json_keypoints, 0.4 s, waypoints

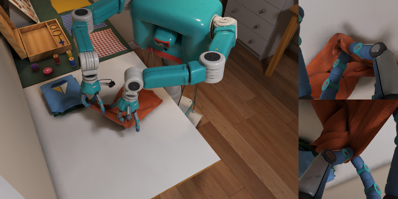R 605 -83 129, 19 1 -98, 97 -18 18, 0, tips 0 0 122, 75 0 122, 0 14 121, -75 0 122. L 596 85 128, 18 -13 -97, 97 -17 20, 1, tips 0 11 123, 75 0 122, 0 -3 124, -81 0 120. Base. Camera 1077 497 982, -55 -34 -76, -53 85 0
{"right": {"points": [583.1, -85.0, 247.1, 595.5, -81.6, 127.3, 615.3, -85.4, 131.0], "thumb": [0.0, 0.4, 121.5], "index": [75.0, 0.0, 121.9], "middle": [0.0, 14.3, 121.3], "ring": [-75.0, 0.0, 121.8]}, "left": {"points": [574.0, 101.0, 244.7, 606.0, 83.1, 129.9, 585.4, 86.6, 125.6], "thumb": [0.0, 11.4, 122.9], "index": [74.8, 0.0, 121.8], "middle": [0.0, -3.4, 124.3], "ring": [-80.9, 0.0, 120.1]}, "base": [0.0, 0.0, 0.000]}

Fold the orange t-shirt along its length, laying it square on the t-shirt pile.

{"right": {"points": [614.2, -81.4, 205.2, 637.5, -80.3, 87.1, 656.4, -83.9, 92.5], "thumb": [0.0, 6.2, 117.7], "index": [76.0, 0.0, 121.9], "middle": [0.0, 5.7, 117.4], "ring": [-75.0, 0.0, 121.7]}, "left": {"points": [603.2, 102.8, 202.5, 645.3, 83.6, 91.3, 626.4, 86.5, 85.4], "thumb": [0.0, 2.9, 118.6], "index": [75.6, 0.0, 121.8], "middle": [0.0, 10.7, 115.5], "ring": [-85.2, 0.0, 116.9]}, "base": [-0.2, 0.0, 0.000]}
